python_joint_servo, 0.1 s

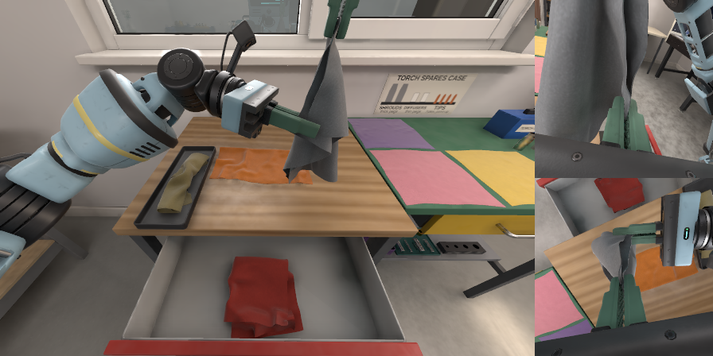R joints 164 11 -87 54 119 -115 62, 544 -87 1135, 1 8 -100, 18 98 8, 4. L joints 119 23 -63 88 138 -59 131, 507 -66 1017, -31 -92 -22, -95 31 7, 3. Torso joints 242. Base. Head 0 42. Camera 247 0 1148, 74 0 -67, 0 -100 0
right.servo_j([2.868, 0.200, -1.512, 0.940, 2.077, -2.008, 1.087])
right.gripper.move(0.004)
left.servo_j([2.069, 0.406, -1.097, 1.531, 2.414, -1.033, 2.289])
left.gripper.move(0.003)
torso.move(0.242)
base.move(0.000, 0.000, 0.000)
head.move(-0.002, 0.733)

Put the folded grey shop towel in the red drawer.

right.servo_j([2.868, 0.200, -1.512, 0.940, 2.077, -2.008, 1.086])
right.gripper.move(0.000)
left.gripper.move(0.000)
